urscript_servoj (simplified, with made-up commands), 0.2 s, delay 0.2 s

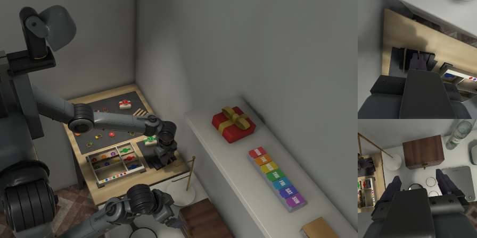R joints -7 -5 6 139 2 -96 -10, 441 -270 283, 59 0 -81, 0 -100 0, 94. L joints 40 -6 -15 39 -23 -78 -42, 603 92 28, 0 0 -100, -99 -16 0, 2. Torso joints 537. Base. Camera 86 -762 1382, 38 57 -73, 88 -46 10
right: servoj([-0.1199, -0.0910, 0.1005, 2.4179, 0.0358, -1.6683, -0.1720])
right: rq_move(0)
left: servoj([0.6936, -0.1043, -0.2571, 0.6804, -0.4100, -1.3560, -0.7406])
left: rq_move(249)
set_torso([0.537])
set_base([0.000, 0.000, 0.0000])

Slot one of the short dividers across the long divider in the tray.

right: servoj([-0.1228, -0.0914, 0.1002, 2.4200, 0.0358, -1.6683, -0.1719])
left: servoj([0.5447, -0.0930, -0.1761, 1.0023, -0.5277, -1.5459, -0.6987])
left: rq_move(255)
set_base([0.000, 0.000, 0.0002])
